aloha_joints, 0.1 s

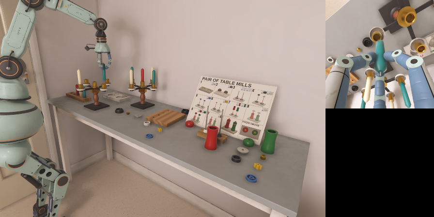R joints 26 10 97 4 65 -57, 411 -196 294, 0 0 -100, 87 50 0, 16, tips 0 -15 146, 15 8 146, -14 8 147. Torso joints 266. Base. Camera -345 -1303 475, 73 59 -33, 63 -77 3
[0.453, 0.180, 1.689, 0.067, 1.142, -1.001, 0.11, 0.000, -0.015, 0.146, 0.015, 0.008, 0.146, -0.014, 0.008, 0.147, 0.266, 0.000, 0.000, 0.000]

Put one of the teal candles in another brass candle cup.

[0.470, 0.192, 1.685, 0.062, 1.130, -1.016, 0.00, 0.000, -0.006, 0.142, 0.003, 0.001, 0.140, -0.002, 0.001, 0.140, 0.266, 0.000, 0.000, 0.000]
